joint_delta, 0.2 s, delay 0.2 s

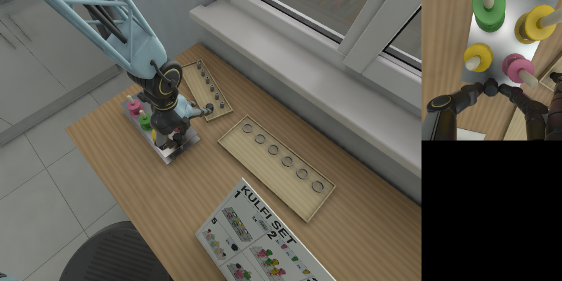R joints 24 43 0 118 1 18 -4, 572 -228 96, 0 0 -100, 93 -35 0, 28, tips 0 -28 176, 30 122 159, 0 24 178, -30 125 157. Torso joints 624. Base. Camera 304 -419 689, 42 13 -90, 26 -97 -2

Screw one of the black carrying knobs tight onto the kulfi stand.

R492501490500522499531482t500509498i500501499m500487496r500496503 B500500500
